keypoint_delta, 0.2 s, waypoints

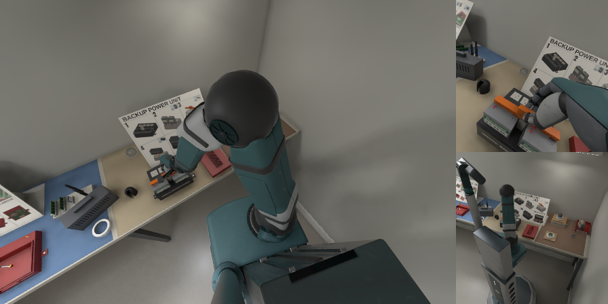R -281 633 300, -31 94 -17, -58 -4 81, 7, tips 15 37 124, 21 59 125, 4 58 125. Base. Camera 1570, 0 84 55, 100 0 0

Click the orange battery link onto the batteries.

R500505500496500505504500495t508548467i499468481m501481489 B500500500
